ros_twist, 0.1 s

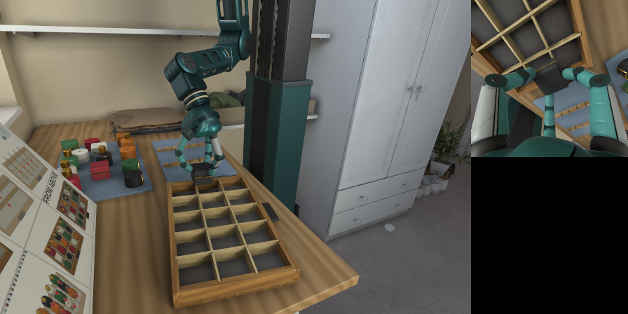R 190 161 860, 1 -1 -100, 39 -92 1, 53, tips 0 -35 152, 29 17 152, -31 18 152. Base. Camera 382 768 1179, -39 -82 -42, -91 42 3

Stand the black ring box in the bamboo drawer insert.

twist: {linear: {x: -0.046, y: 0.012, z: -0.013}, angular: {x: -0.01, y: 0.02, z: -0.16}}
gripper: {position: 0.038}
thumb: {thumb_x: 0.000, thumb_y: 0.000, thumb_z: 0.000}
index: {index_x: 0.000, index_y: 0.000, index_z: 0.000}
middle: {middle_x: 0.001, middle_y: -0.005, middle_z: 0.009}
cmd_vel: {linear: {x: 0.000, y: 0.000}, angular: {z: 0.00}}
